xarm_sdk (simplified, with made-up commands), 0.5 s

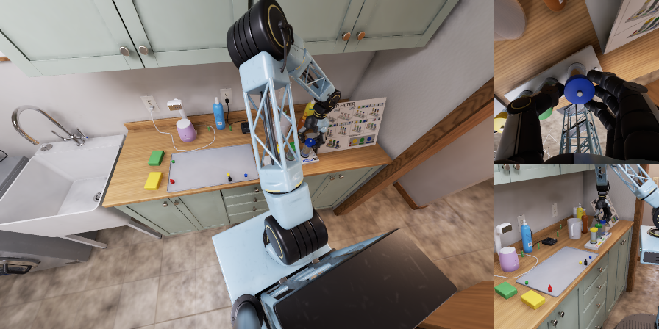R 456 -422 1047, -2 -3 -100, -67 -74 4, 50, tips 0 -33 175, 30 27 177, 0 40 179, -30 27 176. Camera 7 173 1733, 53 -24 -81, -41 -91 0
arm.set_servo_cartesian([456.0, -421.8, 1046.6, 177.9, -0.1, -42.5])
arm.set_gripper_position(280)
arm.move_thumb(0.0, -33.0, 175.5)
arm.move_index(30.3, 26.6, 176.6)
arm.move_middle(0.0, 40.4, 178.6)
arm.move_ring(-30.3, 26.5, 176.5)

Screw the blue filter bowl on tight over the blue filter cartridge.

arm.set_servo_cartesian([457.1, -425.0, 1046.4, 178.0, -0.1, -95.7])
arm.set_gripper_position(194)
arm.move_thumb(0.0, -23.1, 173.4)
arm.move_index(30.3, 24.7, 176.3)
arm.move_middle(0.0, 20.9, 174.7)
arm.move_ring(-30.3, 25.4, 176.5)
